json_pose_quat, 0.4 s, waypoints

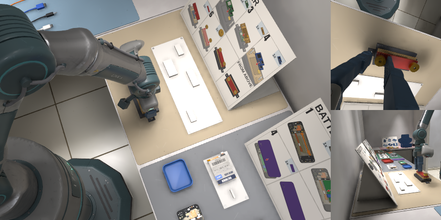R 486 86 54, 2 11 -99, 13 98 11, 35. Camera 380 -287 1033, 14 30 -94, 88 -47 -2
{"arm": {"position": [0.486, 0.086, 0.054], "rotation": [0.007, 0.067, 0.996, 0.056], "gripper": 0.035}}

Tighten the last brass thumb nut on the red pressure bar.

{"arm": {"position": [0.473, 0.082, 0.055], "rotation": [-0.021, -0.383, 0.922, 0.052]}}
